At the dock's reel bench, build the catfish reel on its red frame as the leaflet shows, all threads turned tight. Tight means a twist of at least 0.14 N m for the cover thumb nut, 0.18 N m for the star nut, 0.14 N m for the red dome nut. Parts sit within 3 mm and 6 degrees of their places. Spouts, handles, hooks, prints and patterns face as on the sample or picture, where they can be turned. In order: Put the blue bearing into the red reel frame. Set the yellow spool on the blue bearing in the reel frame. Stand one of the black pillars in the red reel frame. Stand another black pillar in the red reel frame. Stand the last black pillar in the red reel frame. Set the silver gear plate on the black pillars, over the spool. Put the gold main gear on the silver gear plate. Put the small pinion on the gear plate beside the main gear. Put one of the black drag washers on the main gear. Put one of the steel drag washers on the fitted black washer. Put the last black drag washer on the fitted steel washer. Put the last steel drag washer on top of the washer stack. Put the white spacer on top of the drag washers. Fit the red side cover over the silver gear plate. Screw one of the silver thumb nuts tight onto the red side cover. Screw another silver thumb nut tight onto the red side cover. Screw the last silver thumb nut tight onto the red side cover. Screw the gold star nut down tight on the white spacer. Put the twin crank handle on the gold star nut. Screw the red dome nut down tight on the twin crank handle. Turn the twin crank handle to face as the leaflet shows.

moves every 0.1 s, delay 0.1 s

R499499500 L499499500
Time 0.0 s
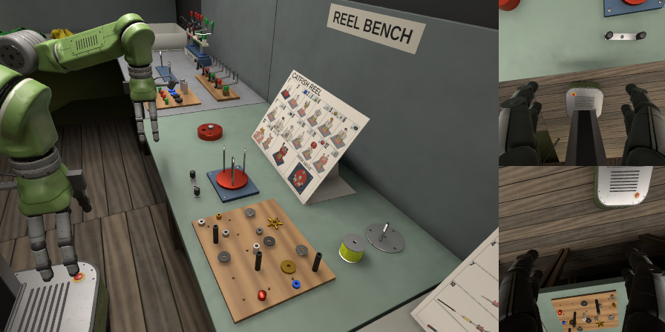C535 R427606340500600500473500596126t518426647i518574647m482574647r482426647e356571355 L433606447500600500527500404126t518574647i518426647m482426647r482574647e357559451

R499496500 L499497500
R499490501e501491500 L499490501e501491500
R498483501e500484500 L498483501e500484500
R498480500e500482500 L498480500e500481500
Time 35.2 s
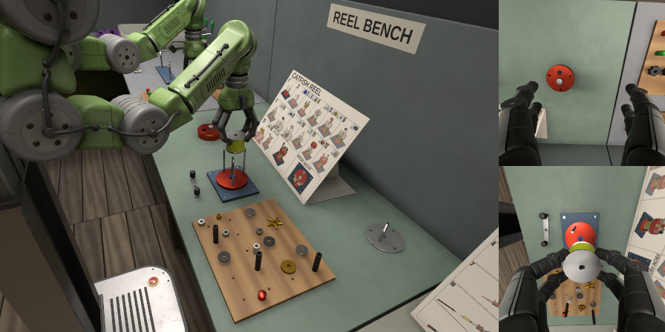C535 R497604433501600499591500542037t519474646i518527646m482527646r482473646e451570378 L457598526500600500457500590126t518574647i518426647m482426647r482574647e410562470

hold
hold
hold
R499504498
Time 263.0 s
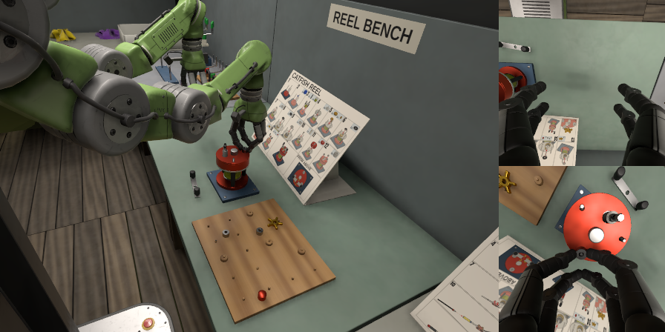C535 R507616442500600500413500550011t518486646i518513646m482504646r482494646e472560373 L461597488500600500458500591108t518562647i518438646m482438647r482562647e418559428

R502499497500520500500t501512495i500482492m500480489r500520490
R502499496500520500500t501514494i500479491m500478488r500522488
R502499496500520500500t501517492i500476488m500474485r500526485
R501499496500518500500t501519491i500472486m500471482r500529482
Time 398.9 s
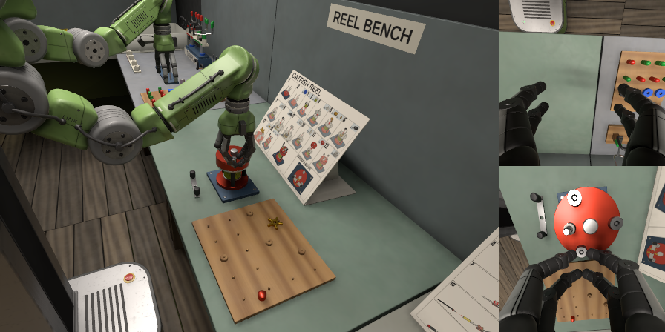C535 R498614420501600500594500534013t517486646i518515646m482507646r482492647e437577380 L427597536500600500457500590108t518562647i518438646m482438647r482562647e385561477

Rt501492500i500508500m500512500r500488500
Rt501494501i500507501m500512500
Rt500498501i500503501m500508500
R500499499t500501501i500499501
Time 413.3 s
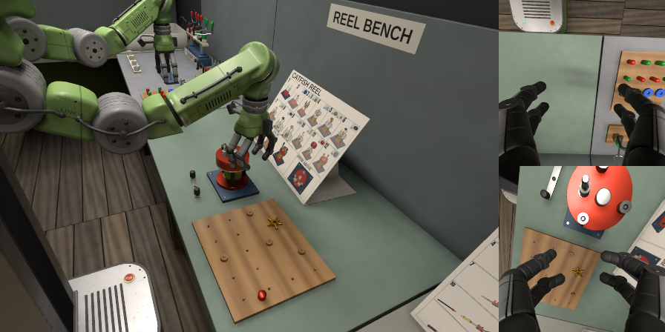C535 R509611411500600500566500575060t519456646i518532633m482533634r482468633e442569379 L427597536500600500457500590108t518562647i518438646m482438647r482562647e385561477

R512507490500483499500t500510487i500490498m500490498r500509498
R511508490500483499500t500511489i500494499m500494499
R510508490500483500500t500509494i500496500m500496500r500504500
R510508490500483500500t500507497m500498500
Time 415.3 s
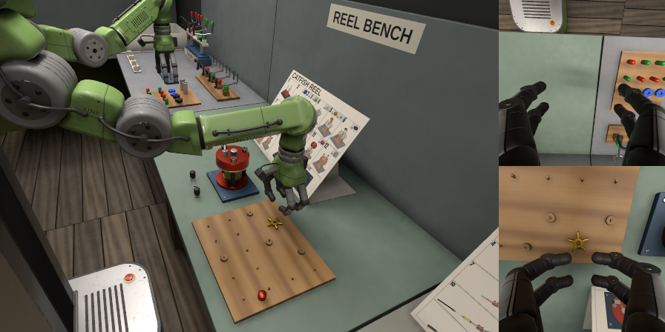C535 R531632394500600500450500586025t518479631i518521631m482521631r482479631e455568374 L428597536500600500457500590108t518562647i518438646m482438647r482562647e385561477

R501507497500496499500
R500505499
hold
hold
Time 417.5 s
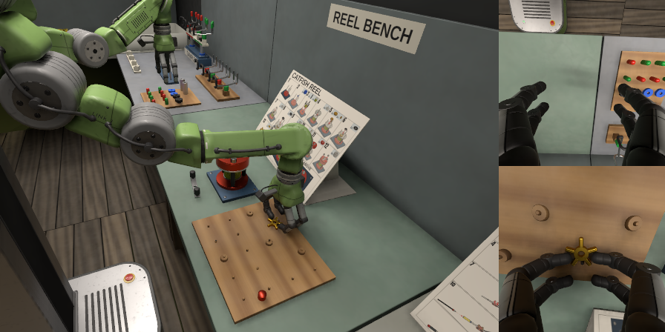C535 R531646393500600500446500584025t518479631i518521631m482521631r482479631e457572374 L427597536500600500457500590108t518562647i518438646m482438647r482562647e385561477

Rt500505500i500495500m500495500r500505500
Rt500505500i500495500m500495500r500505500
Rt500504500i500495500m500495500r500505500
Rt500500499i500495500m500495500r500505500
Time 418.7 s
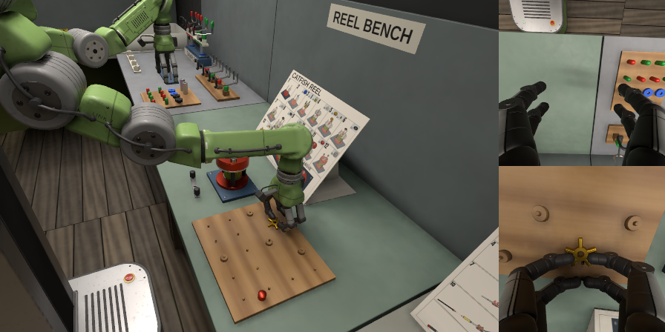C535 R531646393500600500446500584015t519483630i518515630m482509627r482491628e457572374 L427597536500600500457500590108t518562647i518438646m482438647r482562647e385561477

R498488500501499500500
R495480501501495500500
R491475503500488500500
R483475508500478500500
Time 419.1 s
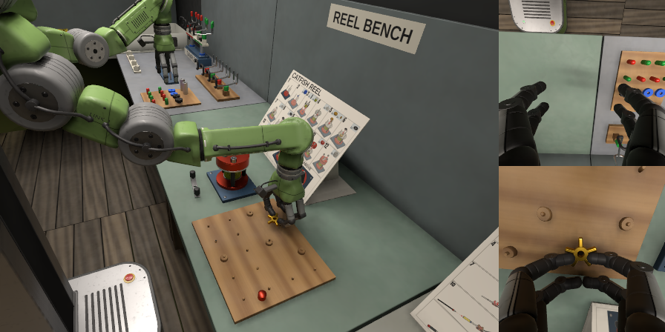C535 R531641393500600501444500583015t519484631i518515631m482508627r482492627e455571374 L428597536500600500457500590108t518562647i518438646m482438647r482562647e385561477

R476478512500470500500
R472481513499466500500
R471482513499464500500
R471483511500463501500
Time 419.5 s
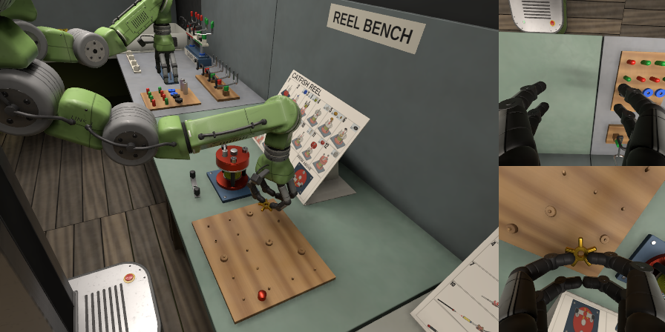C535 R522631398501600500416501554015t519484631i518515631m482508627r482492627e447572374 L427597536500600500457500590108t518562647i518438646m482438647r482562647e385561477

R471483510500464501500
R470484510500464501500
R471484509500464501500
R472484508500464501500
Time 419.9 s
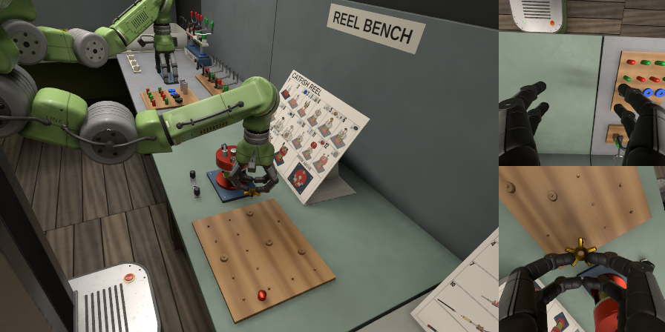C535 R509624403501600500400501503015t519484631i518515631m482508627r482492627e437572374 L427597536500600500457500590108t518562647i518438646m482438647r482562647e385561477

R473485508500464500500
R475486508500464500500
R477486509500464501500
R479487508500464501500
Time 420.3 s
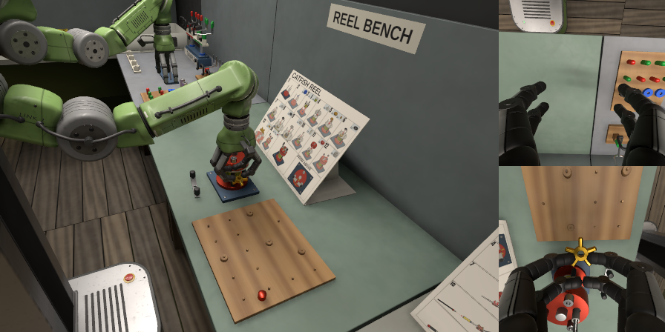C535 R497618406501600500413501451015t519484631i518515631m482508627r482492627e429569372 L427597536500600500457500590108t518562647i518438646m482438647r482562647e385561477

R481488508500464500500
R483488509500464500500
R485488510500464500500
R488489511500464501500
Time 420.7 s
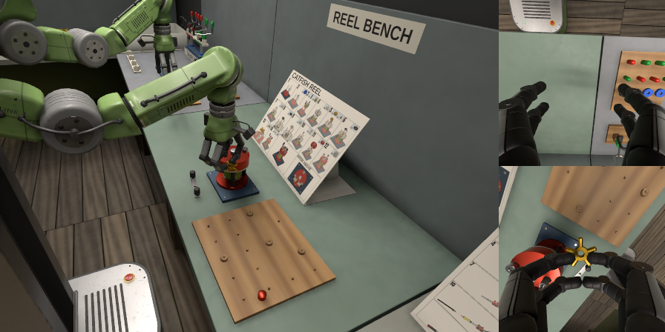C535 R489612410501600500451501413015t519484631i518515631m482508627r482492627e424565371 L427597536500600500457500590108t518562647i518438646m482438647r482562647e385561477

R491490512500464501500t500504498i500493496e501493504
R495491513500464500500e503497506
R497491514500464500500e505496507
R499492515500464500500e507497508
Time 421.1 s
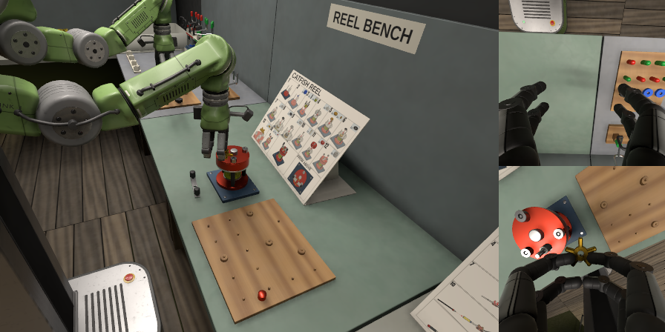C535 R485608416500600500502500400014t519484631i518515631m482508627r482492627e423562372 L427597536500600500457500590108t518562647i518438646m482438647r482562647e385561477

R500494515501464500500
R501496515501466500500
R501498515500468500500
R501503511500474500500
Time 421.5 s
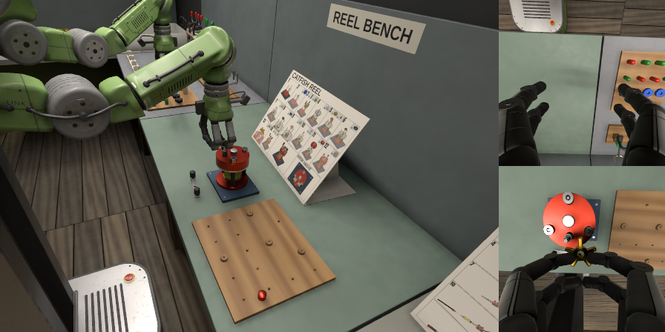C535 R485605423500600500553500415014t519484631i518515631m482508627r482492627e426560376 L427597536500600500457500590108t518562647i518438646m482438647r482562647e385561477

R501506508501482500500
R501505503501491500500
hold
hold
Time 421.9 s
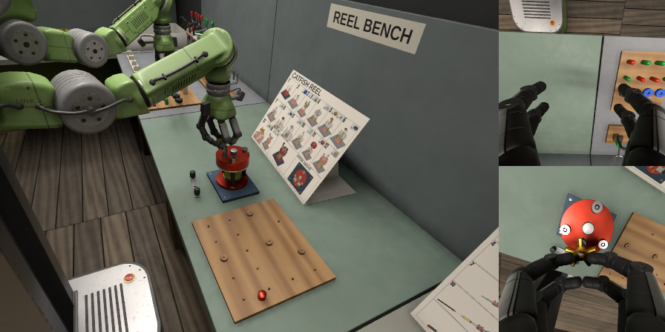C535 R486607427500600500575500433014t519484631i518515631m482508627r482492627e428559378 L427597536500600500457500590108t518562647i518438646m482438647r482562647e385561477

R499499499500500499500
hold
R499500499
R500503499
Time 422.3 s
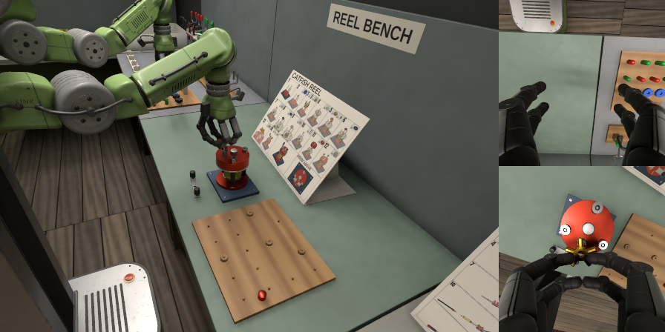C535 R486607427500600500575500434014t519484631i518515631m482508627r482492627e427559378 L427597536500600500457500590108t518562647i518438646m482438647r482562647e385561477

R500506499e502508501
R500507499e501509501
R500508498e501506500
R499508499
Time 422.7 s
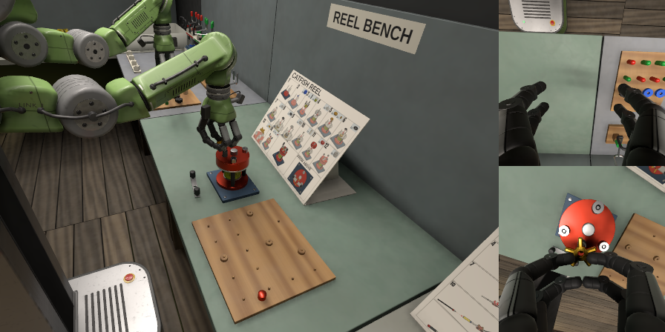C535 R486610427500600500575500433014t519484631i518515631m482508627r482492627e428561378 L427597536500600500457500590108t518562647i518438646m482438647r482562647e385561477

R499509499
R499508499
R499507498
hold
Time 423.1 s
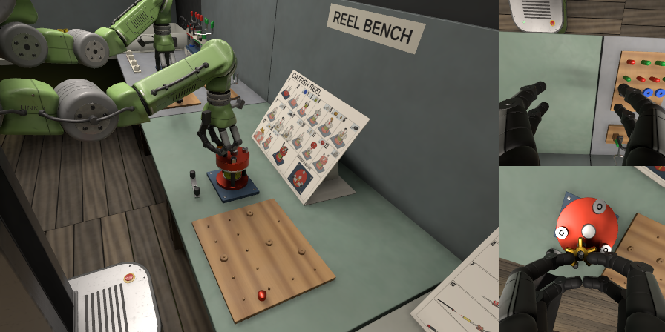C535 R486613427500600500575500433014t519484631i518515631m482508627r482492627e427563378 L427597536500600500457500590108t518562647i518438646m482438647r482562647e385561477

hold
hold
R497501500500508500500
R496501501500518500500
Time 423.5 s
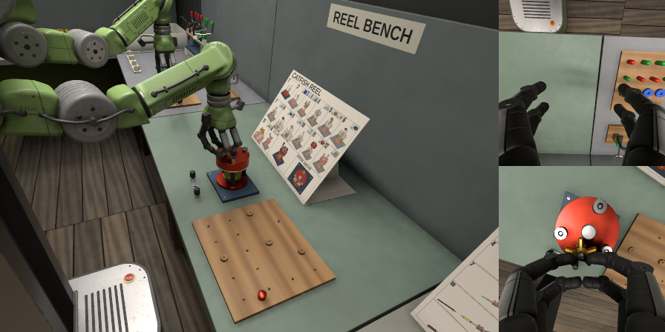C535 R486614427500600500575500433015t519484631i518515631m482508627r482492627e427564378 L427597536500600500457500590108t518562647i518438646m482438647r482562647e385561477

R494501504500535500500
R494500508500550501500
R495500510500558501500
R497501511500560500500
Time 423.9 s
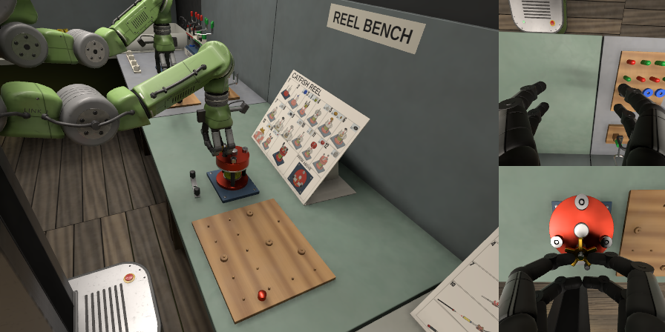C535 R485614429500600500535500406015t519484631i518515631m482508627r482492627e427566379 L427597536500600500457500590108t518562647i518438646m482438647r482562647e385561477

R500501511500559500500
R503500510500559501500
R505500509501559501500
R507500508501559500500
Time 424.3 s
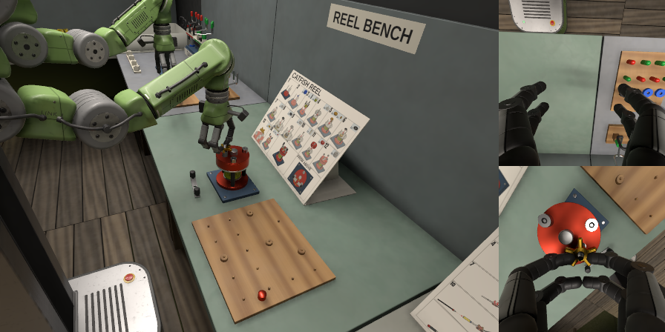C535 R485615434500600500450500413015t519484631i518515630m482508627r482492627e430570383 L427597536500600500457500590108t518562647i518438646m482438647r482562647e385561477

R509500506500559500500
R510500503500559500500
R511500501500559500500
R511500498501559500500
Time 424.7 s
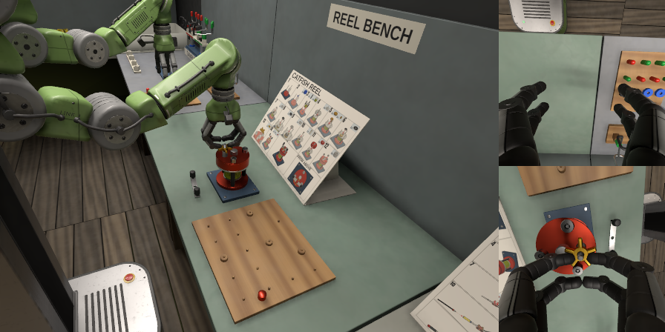C535 R489615437500600500401500483015t519484631i518515630m482508627r482492627e434573386 L427597536500600500457500590108t518562647i518438646m482438647r482562647e385561477

R511500495501559500500
R510500493500559500500
R508500491500559500500
R506500489500559500500e504505497
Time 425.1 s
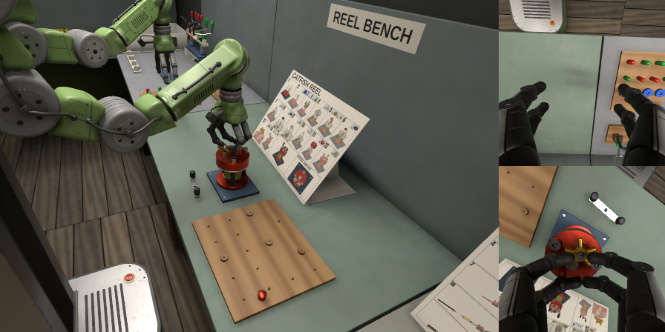C535 R494615436500600500424500565015t519484631i518515630m482508627r482492627e438575388 L427597536500600500457500590108t518562647i518438646m482438647r482562647e385561477

R504500487500559500500
R501500487500559499500
R499500487500558499500
R496500487500559500500
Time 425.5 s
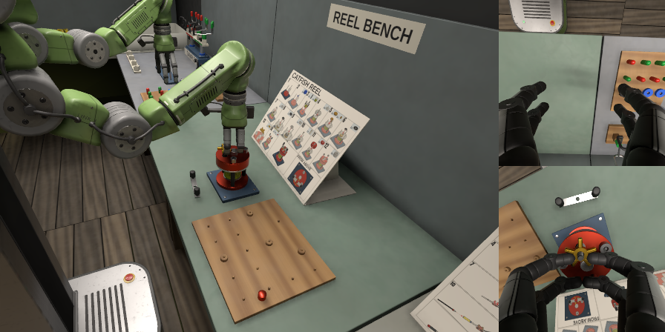C535 R496615431500600500502500600015t519484631i518515630m482508627r482492627e439578386 L427597536500600500457500590108t518562647i518438646m482438647r482562647e385561477

R494500488500559500500
R491500489500559500500
R489500491500559500500
R488501494500558500500
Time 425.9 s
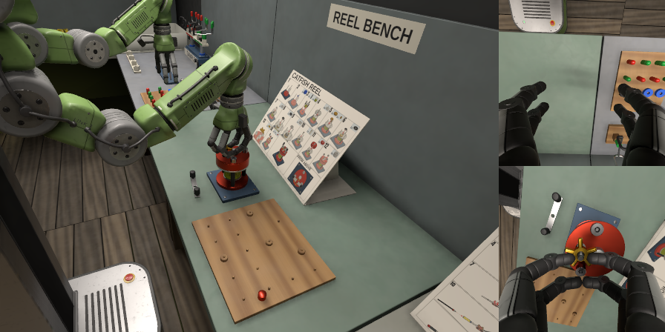C535 R494615427500600500578500562015t519484631i518515631m482508627r482492627e436580383 L427597536500600500457500590108t518562647i518438646m482438647r482562647e385561477

R488501496500558500500
R488500499500555500500
R492500499500535500500
hold
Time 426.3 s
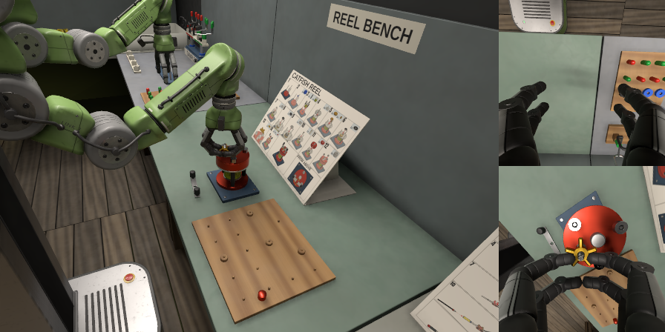C535 R489615426500600500598500482015t519484630i518515630m482508627r482492627e433581381 L427597536500600500457500590108t518562647i518438646m482438647r482562647e385561477

hold
hold
R499497498500498500500t500502499i500496498
R499494498500497500500t500499500i500499500
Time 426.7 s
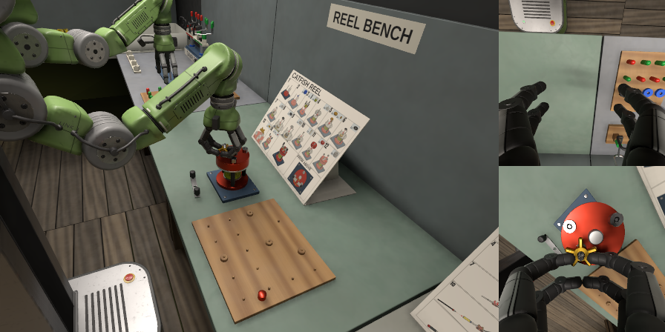C535 R489615426500600501596500472015t519484631i518515631m482508627r482492627e432581381 L427597536500600500457500590108t518562647i518438646m482438647r482562647e385561477

R499491498500497500500i500501500m500501500r500499500
R499490497500497500500t500498500i500502500m500502500r500498500
R500494498500496500500t500497500i500503500m500503500r500497500
R502498499500491500500t500495500i500506500m500510502r500490502
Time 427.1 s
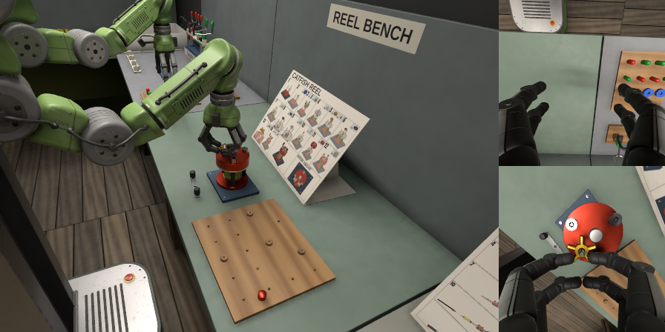C535 R489612425500600500597500475017t519483631i518516631m482508627r482491627e432578380 L427597536500600500457500590108t518562647i518438646m482438647r482562647e385561477

R506499499500473500500t500497500i500503500m500510503r500490503
R510499499500454500500
R511500501500446500500m500505502r500495502
R510499503500445499500
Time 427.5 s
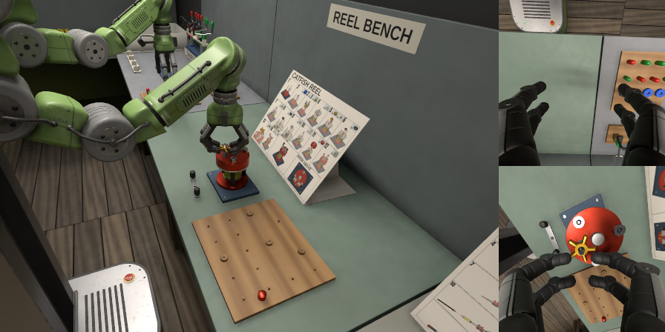C535 R491612425500600500599500514025t519479631i518520631m482518630r482482630e433575381 L427597536500600500457500590108t518562647i518438646m482438647r482562647e385561477

R509499505500445499500t500501500
R507499507500445500500
R505499509500445500500
R503499510501445500500
